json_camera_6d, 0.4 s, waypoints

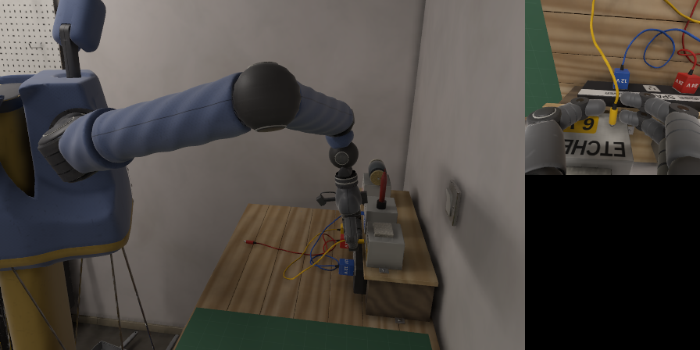R 254 193 1306, 16 94 31, 17 -33 93, 20, tips 0 -22 159, 15 21 161, -15 21 160. Base. Camera 764, 1 -94 -34
{"arm": {"position": [0.254, 0.193, 1.306], "rotation": [-0.972, 0.096, 0.212, 0.170, -0.331, 0.928], "gripper": 0.020, "thumb": [0.000, -0.022, 0.159], "index": [0.015, 0.021, 0.161], "middle": [-0.015, 0.021, 0.160]}, "base": [0.000, 0.000, 0.000]}

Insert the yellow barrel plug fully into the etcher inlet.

{"arm": {"position": [0.257, 0.192, 1.309], "rotation": [-0.966, 0.091, 0.244, 0.201, -0.336, 0.920], "gripper": 0.020, "thumb": [0.000, -0.022, 0.159], "index": [0.015, 0.021, 0.161], "middle": [-0.015, 0.021, 0.160]}, "base": [0.000, 0.000, 0.000]}
